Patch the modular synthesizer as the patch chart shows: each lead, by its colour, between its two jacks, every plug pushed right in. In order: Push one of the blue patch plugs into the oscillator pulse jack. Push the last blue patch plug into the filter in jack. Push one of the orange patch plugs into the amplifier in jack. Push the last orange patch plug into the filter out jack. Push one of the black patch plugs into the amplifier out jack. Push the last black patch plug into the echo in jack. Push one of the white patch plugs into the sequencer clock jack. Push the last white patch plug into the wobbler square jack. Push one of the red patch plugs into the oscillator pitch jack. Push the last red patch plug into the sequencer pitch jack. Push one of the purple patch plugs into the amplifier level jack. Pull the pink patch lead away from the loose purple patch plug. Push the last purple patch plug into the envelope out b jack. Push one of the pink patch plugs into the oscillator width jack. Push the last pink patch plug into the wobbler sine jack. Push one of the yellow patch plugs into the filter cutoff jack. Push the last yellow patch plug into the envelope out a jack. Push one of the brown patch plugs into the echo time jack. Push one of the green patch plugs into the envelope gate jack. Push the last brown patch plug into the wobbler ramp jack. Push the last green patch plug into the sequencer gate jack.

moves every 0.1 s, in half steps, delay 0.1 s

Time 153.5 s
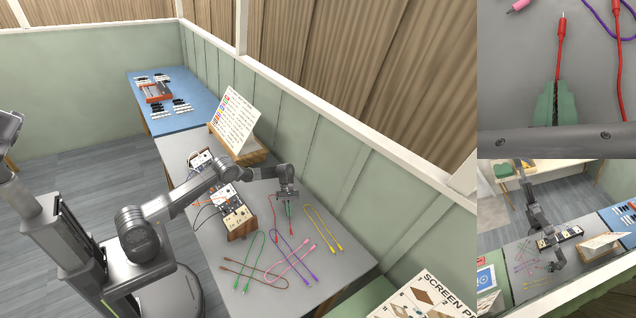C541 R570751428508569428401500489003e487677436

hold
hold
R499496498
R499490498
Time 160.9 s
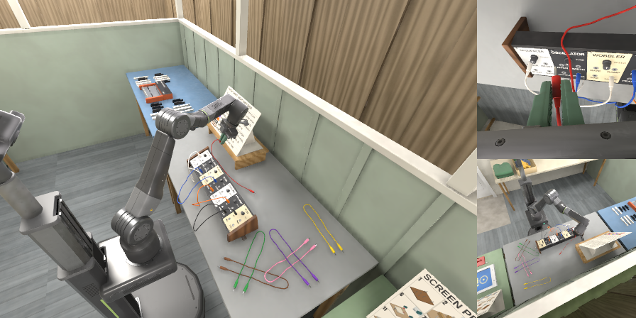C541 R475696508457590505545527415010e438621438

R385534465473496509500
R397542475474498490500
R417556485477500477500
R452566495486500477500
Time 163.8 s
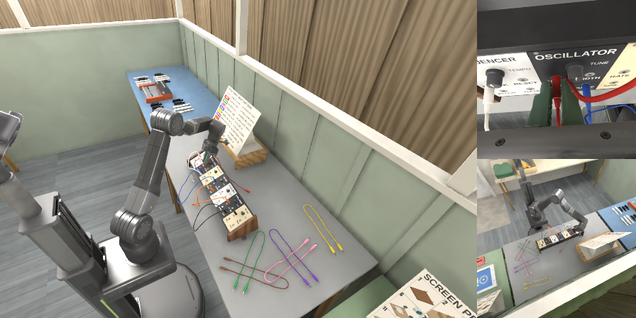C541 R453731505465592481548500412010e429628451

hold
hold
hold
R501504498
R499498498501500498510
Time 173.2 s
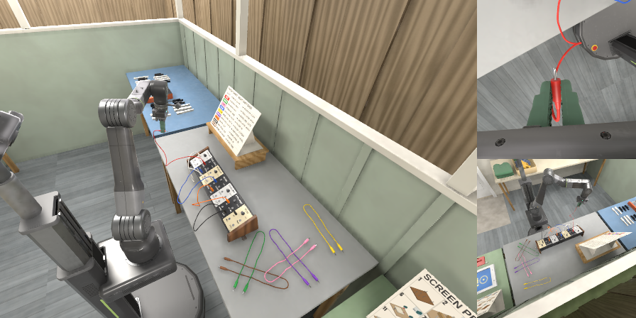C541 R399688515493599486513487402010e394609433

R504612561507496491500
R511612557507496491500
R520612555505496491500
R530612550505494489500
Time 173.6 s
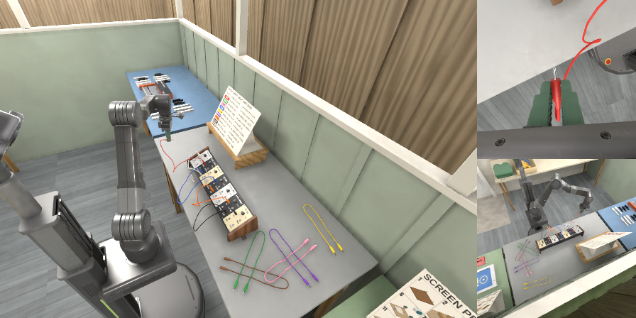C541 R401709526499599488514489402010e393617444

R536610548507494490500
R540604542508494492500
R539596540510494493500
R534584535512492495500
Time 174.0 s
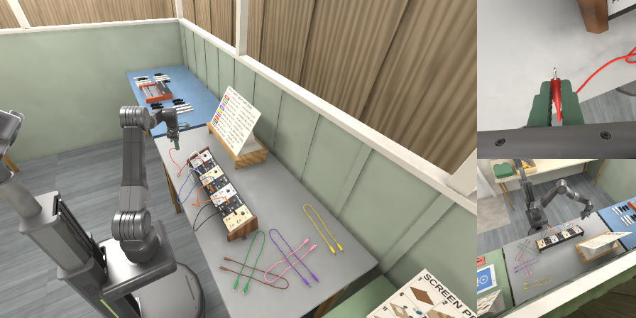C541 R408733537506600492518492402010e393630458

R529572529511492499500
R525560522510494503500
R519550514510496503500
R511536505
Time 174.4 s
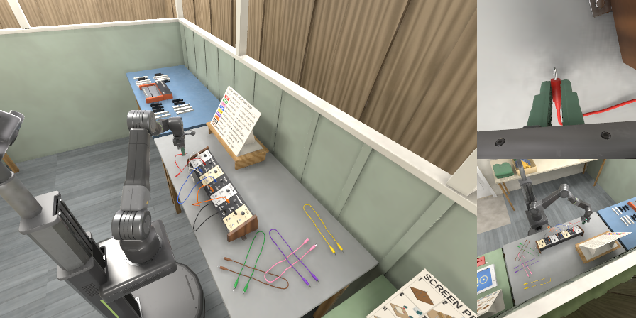C541 R415749543506600501524499403010e396640467

R502526499
R501512498
R499502498
hold
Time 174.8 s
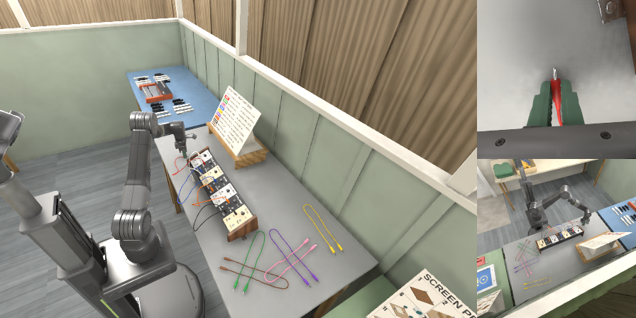C541 R415753543506600502524500403010e397641468

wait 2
R499498498505500483509
R497496497508500463500
R493494496511500455500
R493496496512500456500
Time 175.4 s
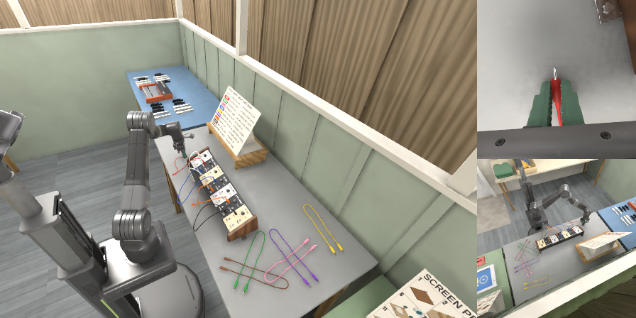C541 R415753543519598504524500403010e393640467

R493496496512500456500
R493498496510500457509
R493498496510500457500
R494496498512500456509
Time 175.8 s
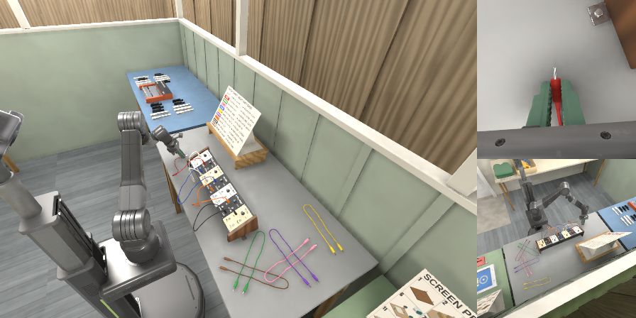C541 R413752543550586512524500403011e383642467

R492496498512500456500
R493496496511500455500
R495498496511500455500
R495498496511500460500
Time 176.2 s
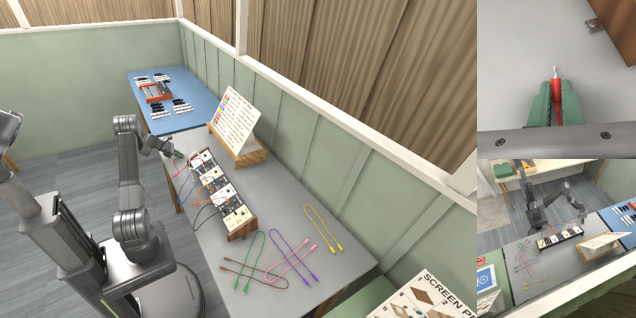C541 R411751543575564518523500403011e375648470

R497498497507500475500
hold
hold
hold
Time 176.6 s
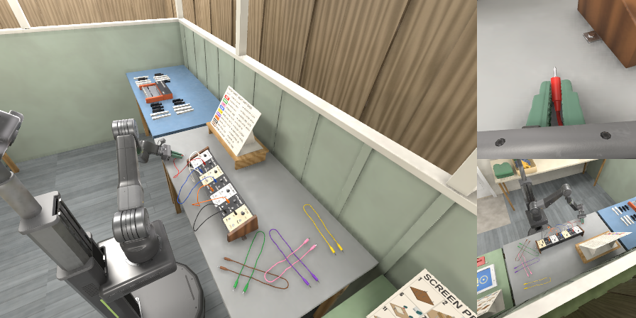C541 R410751543586547521524500403011e371655472

hold
hold
R505500497
hold
hold
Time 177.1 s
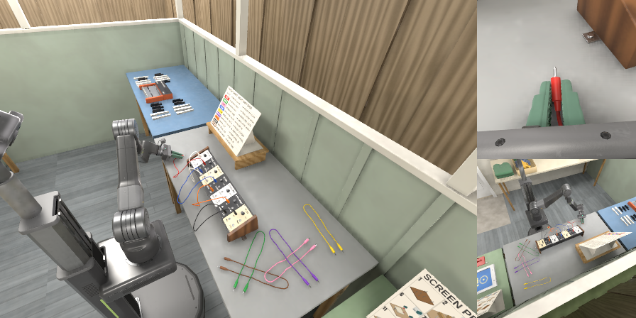C541 R411751542586547521524500403011e372655472

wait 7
R501500498500500500490
R501496498
R501484498
R502466499
R503452497489500501500
R505446497474498505500
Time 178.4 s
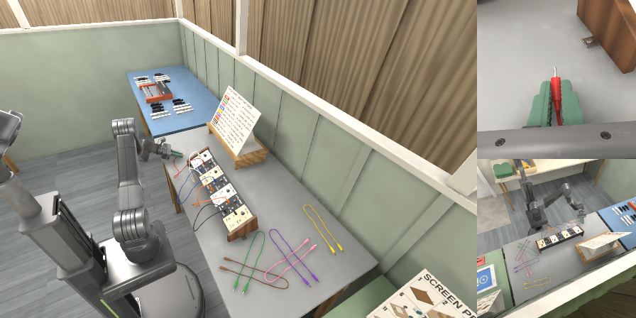C541 R411747542586548520524499403009e372650470

R505454495457496511500
R506464493446496514500
R506472493440492521500
R507478491439488526500
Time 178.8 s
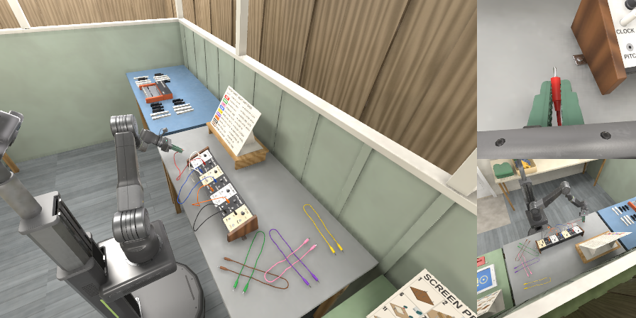C541 R412738542582557507527473407009e374646468

R505482491442484529500
R503484490443482532500
R503484488446478537500
R503484488449476540500
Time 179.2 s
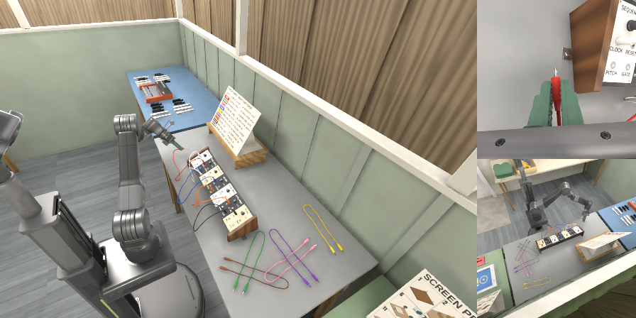C541 R413734540565574484549442435009e380646469

R501482488455476543500
R504484487456478546500
R508482479459480551500
R512482472462486554500
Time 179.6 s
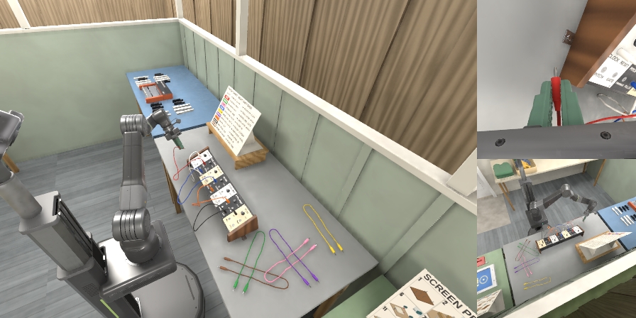C541 R413731538546583468574445462009e385648471

R525480455463498550500
R540482439463508544500
R551492436472510527500
R554502440482506512500
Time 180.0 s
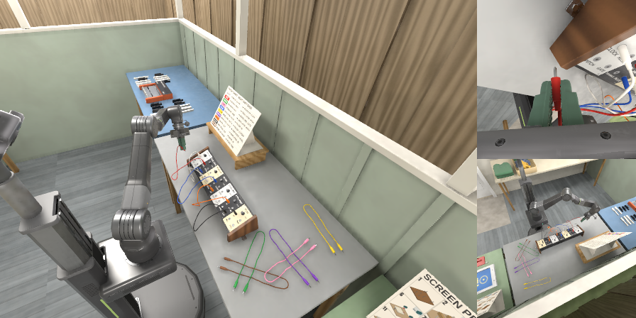C541 R419727529515583446592468478009e396650473

R550508450
R544508462500500500500
R533504472
R522498479
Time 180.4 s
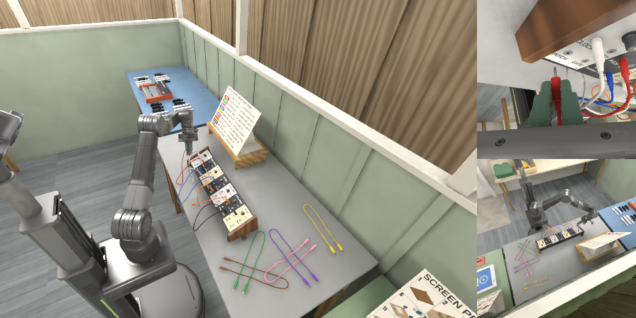C541 R430729518509579439593472477009e404646471

R510498488
R502498494
hold
hold
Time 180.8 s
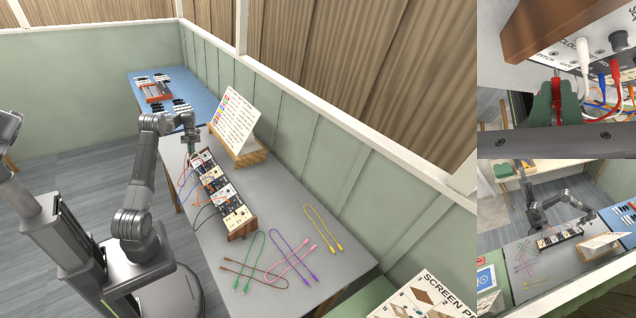C541 R433729516509579440593472477009e405644470

hold
hold
R499498498
R497498497
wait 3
R501500498
R502504501
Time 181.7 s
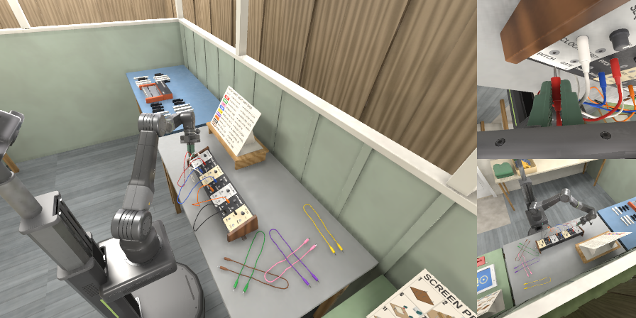C541 R432729516509579440593472477009e405644470

R504508501
R504508499
R504508499
R504508499
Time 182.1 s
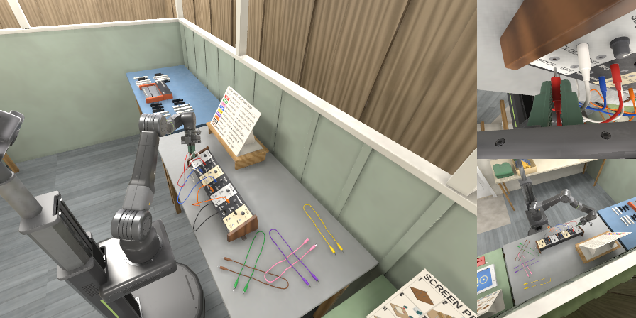C541 R433731516509579440593472477009e405645470

R502508501
R502508501
R502508499
R504508499
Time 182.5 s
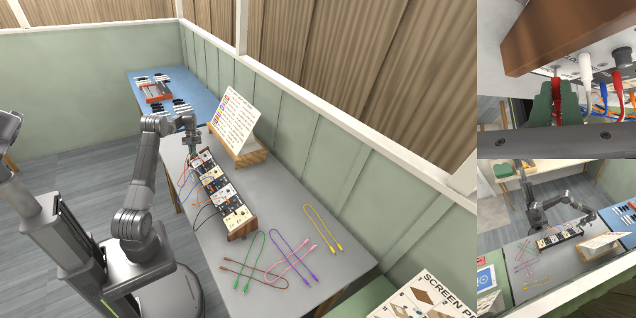C541 R434733517509579440593472477009e406647471

R504510499
R504512499
R504514499
R504512499
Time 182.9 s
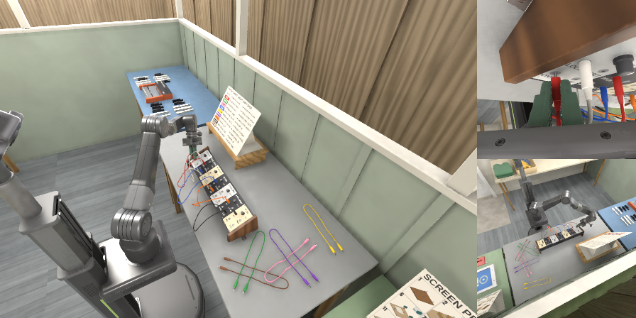C541 R435735517509579439593472478009e406649472

R506516502
R506518502
hold
hold
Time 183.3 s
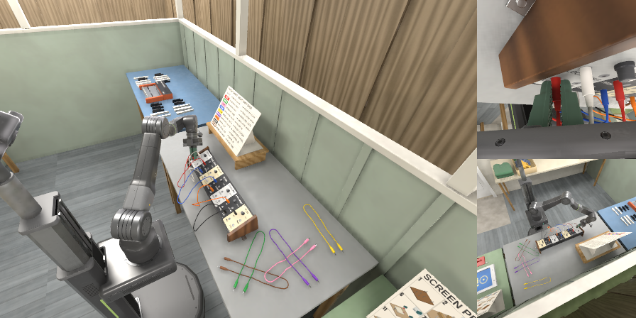C541 R435736517509579439593471478009e407650473

R502504499
R501498498502500501510
R499498496500500500509
hold
hold
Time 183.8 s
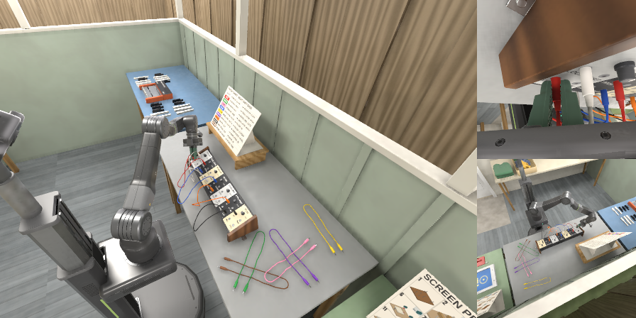C541 R435736517509579439593471478009e407650473

hold
hold
R500496500
R498484508502500501500
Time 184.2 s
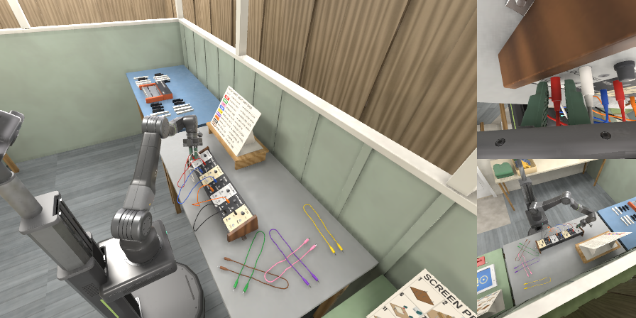C541 R435736517509579439593471478018e407649473

R495472517504500499500
R492454527511498499500
R489438532515496500500
R485418523517496499500
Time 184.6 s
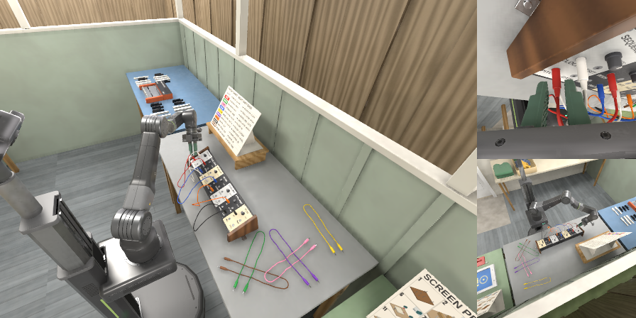C541 R434729522510582444593472477018e406648472

R488406505516500496508
R514408473510512488500
R545424442501526482500
R567442423496532478500
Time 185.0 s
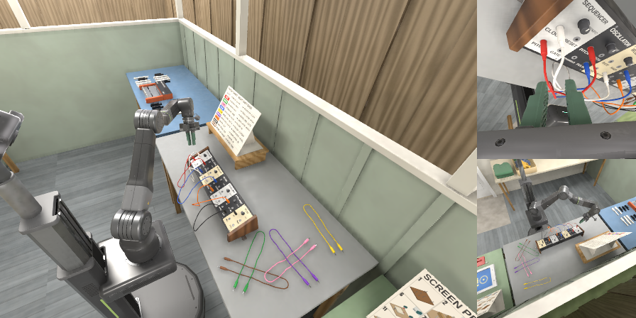C541 R435710521513586450590469470026e404637465

R573456417492534475500
R574466413491534473500
R577472412489534472500
R577478410489534472500
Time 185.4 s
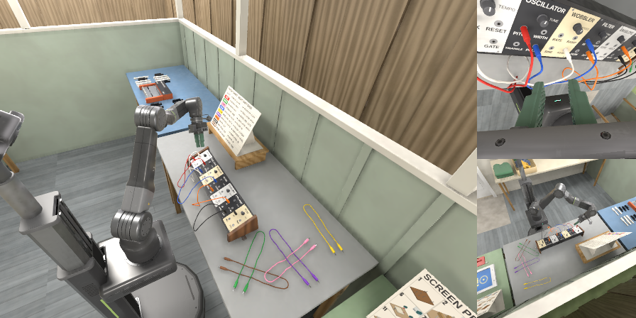C541 R454700500515579441569449449026e413625453

R576482409489534472500
R576482409489532472500
R576484407487530471500
R574486407488530470500
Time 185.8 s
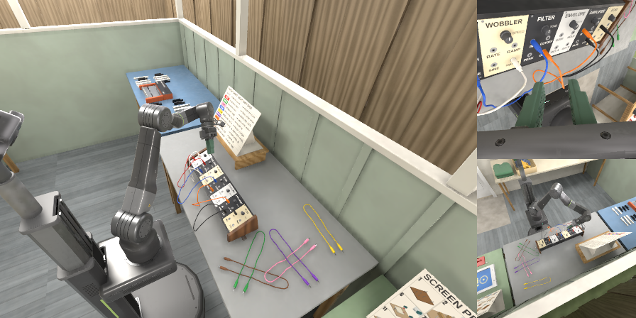C541 R468697483515572433546435440026e419622447

R572488406490530470500
R572490406492530471500
R572492406492528469500
R572494406492526469500
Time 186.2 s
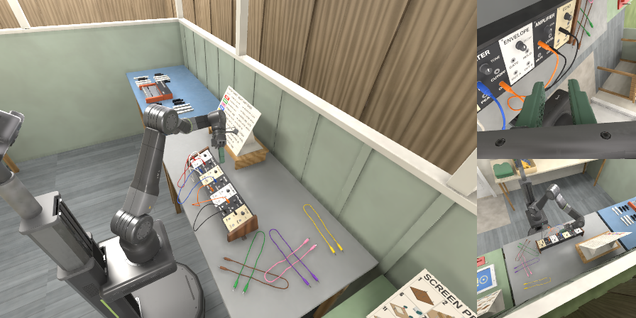C541 R484695463513564424515423438026e427619441

R570496406494524469500
R570500406495524467500
R570504406497522468500
R572512408499520468500
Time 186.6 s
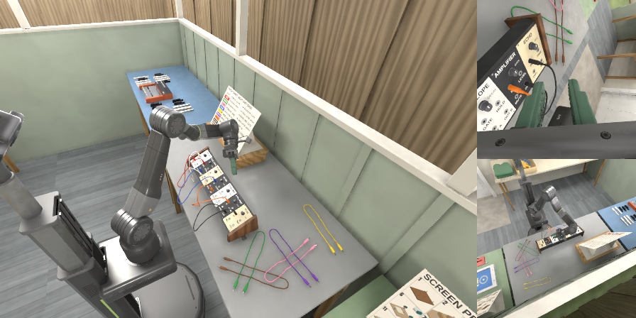C541 R502695440513557419481421442026e437617432

R573518410500518469500
R573526410502516469500
R571530410505514468500
R570532414509512469500
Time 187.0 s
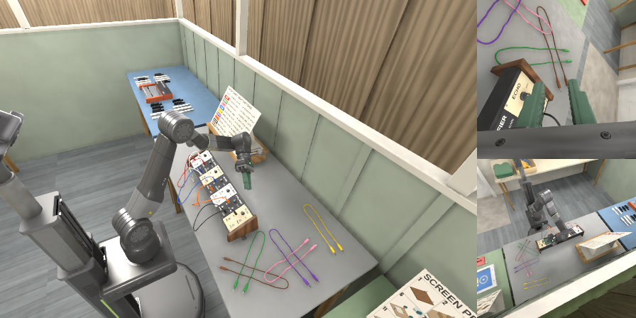C541 R516699423514555418459428444026e444618427

R568536415510512472500
R569540416510510472500
R569544416512508472500
R568544415514508473500
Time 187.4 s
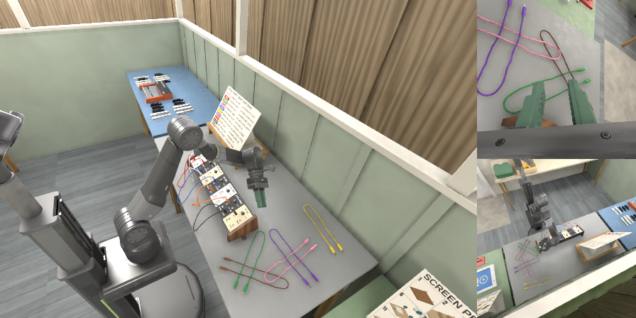C541 R533708402520558421438445444026e456620417

R567546417514506473500
R566548419516506473500
R565550418518504474500
R565550418520502474500
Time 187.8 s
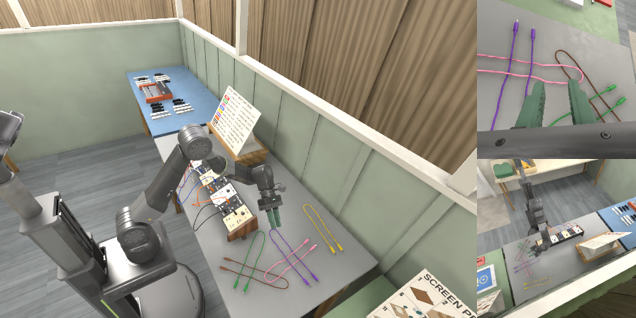C541 R546717386526562426427463443026e463622410

R565550418522502475500
R562554422522502475500
R559554425521502479500
R551552436519500483500
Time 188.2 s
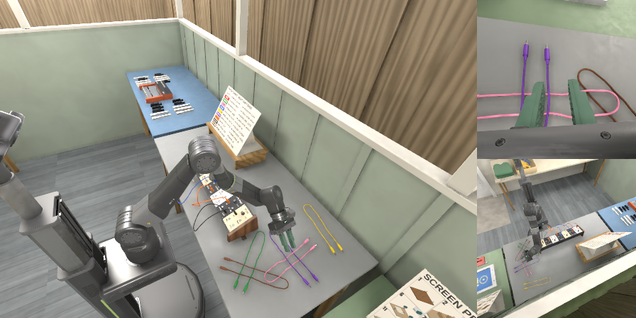C541 R560729368536567435420485441026e472627399

R543548444517498484500
R533544457512498489500
R526538468508498494500
R516532480
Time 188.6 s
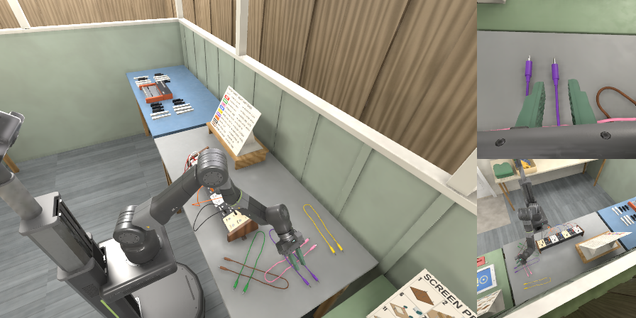C541 R569739356542570442420499441026e480633389

R507526490
R503512497498500499500
R500502500
hold
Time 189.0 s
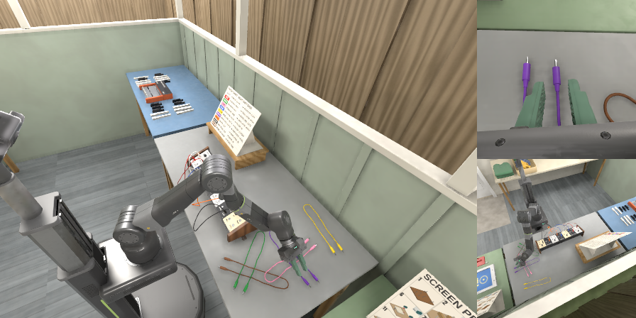C541 R571744354543570442420500440026e483637387

hold
hold
hold
R495498503
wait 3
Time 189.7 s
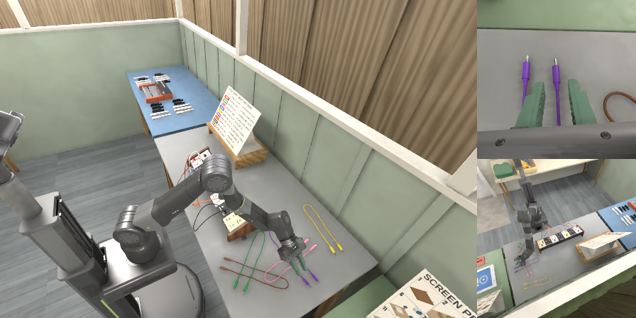C541 R571744354543570442420500440026e483637387

R502506494500500500495
R506514487
R511520484
R511522484
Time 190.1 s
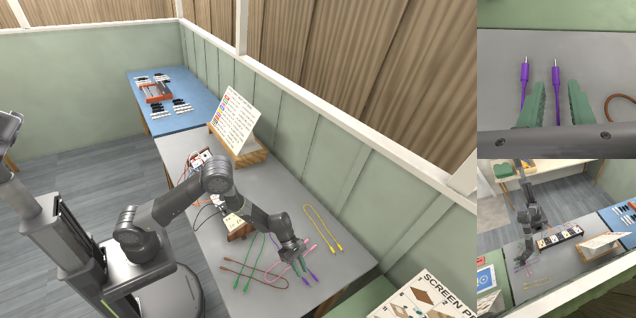C541 R571746353542570442420500440021e485638386

R509520484
R508516488
R505512491
R504508495
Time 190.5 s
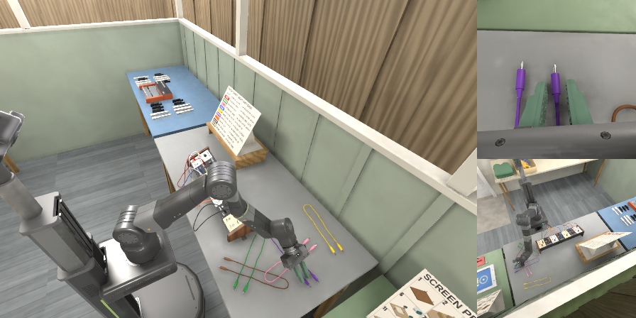C541 R574751349542570442420500440021e488643384

hold
R498498499501500498479
hold
hold
